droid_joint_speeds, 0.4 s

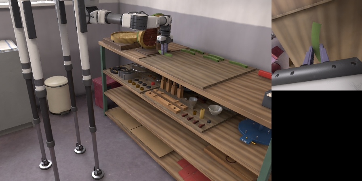R joints 73 90 -96 101 -92 84 -60, 714 -195 886, 0 0 -100, 100 -3 0, 18. Torso joints 673. Base. Camera -396 -1376 1365, 53 72 -44, 81 -58 2

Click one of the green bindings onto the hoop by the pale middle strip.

[0.32, 0.17, 0.19, 0.56, 0.19, 0.12, 0.23, 0.92, -0.001, 0.000, 0.000, 0.000]
